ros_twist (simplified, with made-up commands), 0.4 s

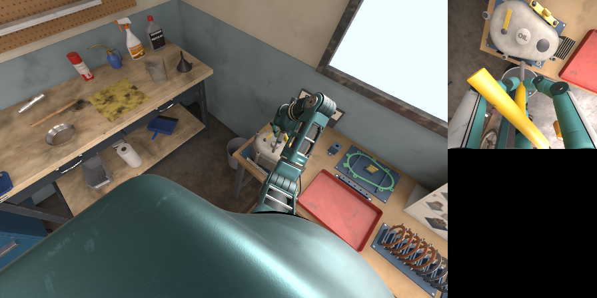R 537 198 287, 0 0 -100, -11 -99 0, 7, tips 0 -14 150, 9 5 149, -10 6 150. Base. Camera 78 49 900, 36 37 -86, 72 -69 0

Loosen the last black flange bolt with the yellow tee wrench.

twist: {linear: {x: 0.067, y: -0.174, z: 0.000}, angular: {x: 0.02, y: 0.00, z: -0.67}}
gripper: {position: 0.027}
thumb: {thumb_x: 0.000, thumb_y: 0.000, thumb_z: 0.000}
index: {index_x: 0.000, index_y: 0.000, index_z: 0.000}
middle: {middle_x: -0.002, middle_y: 0.000, middle_z: 0.000}
cmd_vel: {linear: {x: 0.000, y: 0.000}, angular: {z: 0.000}}
